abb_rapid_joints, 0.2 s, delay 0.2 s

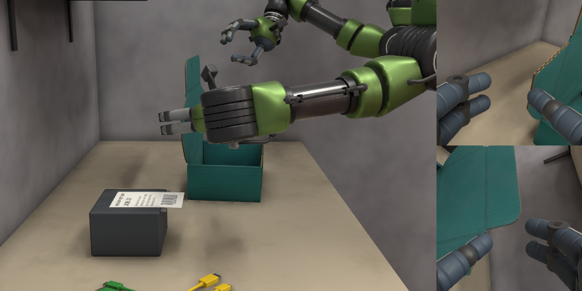R joints 23 -9 126 39 -111 -44, 476 -183 298, 65 71 -29, 40 0 92, 29, tips 0 -24 145, 12 23 147, -12 22 146. L joints 24 3 81 78 -108 -1, 544 177 184, 69 -69 -22, -70 -71 0, 33, tips 0 25 145, 12 -25 146, -12 -24 147. Torso joints 738. Base. Camera 381 1118 363, 10 -97 -23, -100 -10 0
T_ROB_R: MoveAbsJ [23.3,-8.6,125.9,39.4,-111.4,-43.9], vmax, fine, tool0;
T_ROB_R: g_MoveTo 29.1;
T_ROB_R: Set_thumb [0.0,-23.8,145.2];
T_ROB_R: Set_index [11.5,22.8,146.6];
T_ROB_R: Set_middle [-11.5,22.1,146.1];
T_ROB_L: MoveAbsJ [24.0,2.7,81.2,77.7,-107.9,-1.3], vmax, fine, tool0;
T_ROB_L: g_MoveTo 32.9;
T_ROB_L: Set_thumb [0.0,25.4,145.3];
T_ROB_L: Set_index [11.5,-24.7,146.2];
T_ROB_L: Set_middle [-11.5,-24.3,146.8];
Set_torso [738.4];
Set_base [0.0,0.0,0.0];

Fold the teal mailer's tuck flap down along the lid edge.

T_ROB_R: MoveAbsJ [12.5,-2.5,121.2,37.2,-109.4,-33.2], vmax, fine, tool0;
T_ROB_R: g_MoveTo 29.0;
T_ROB_R: Set_thumb [0.0,-23.7,145.2];
T_ROB_R: Set_index [11.5,22.9,146.5];
T_ROB_R: Set_middle [-11.5,22.0,146.2];
T_ROB_L: MoveAbsJ [24.0,2.8,81.1,77.6,-107.9,-1.4], vmax, fine, tool0;
T_ROB_L: Set_thumb [0.0,25.7,145.3];
T_ROB_L: Set_index [11.5,-24.8,146.2];
T_ROB_L: Set_middle [-11.5,-24.2,146.9];
Set_base [0.1,0.0,0.0];
